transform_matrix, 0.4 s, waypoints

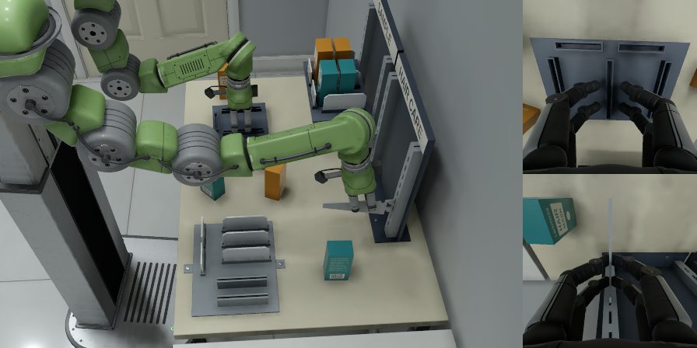R 672 -93 142, 21 3 -98, -15 99 0, 0, tips 19 -5 146, 18 7 146, -18 6 146, -18 -6 146. L 359 222 63, 0 0 -100, -16 99 0, 28, tips 18 22 147, 18 -22 147, -18 -22 147, -18 22 147. Base. Camera 501 -847 1158, -5 63 -78, 100 7 -1
right matrix: -0.966 -0.149 0.213 0.672 -0.146 0.989 0.032 -0.093 -0.215 0.000 -0.977 0.142; gripper: 0.000; thumb: 0.019 -0.005 0.146; index: 0.018 0.007 0.146; middle: -0.018 0.006 0.146; ring: -0.018 -0.006 0.146
left matrix: -0.988 -0.156 -0.005 0.359 -0.156 0.988 -0.005 0.222 0.006 -0.004 -1.000 0.063; gripper: 0.028; thumb: 0.018 0.022 0.147; index: 0.018 -0.022 0.147; middle: -0.018 -0.022 0.147; ring: -0.018 0.022 0.147
base: 0.000 0.000 0.000

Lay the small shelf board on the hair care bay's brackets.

right matrix: -0.965 -0.149 0.214 0.683 -0.146 0.989 0.033 -0.092 -0.217 0.000 -0.976 0.143; gripper: 0.001; thumb: 0.019 0.027 0.124; index: 0.018 -0.035 0.112; middle: -0.018 -0.038 0.111; ring: -0.018 0.035 0.112
left matrix: -0.988 -0.156 -0.005 0.358 -0.156 0.988 -0.004 0.222 0.005 -0.004 -1.000 0.063
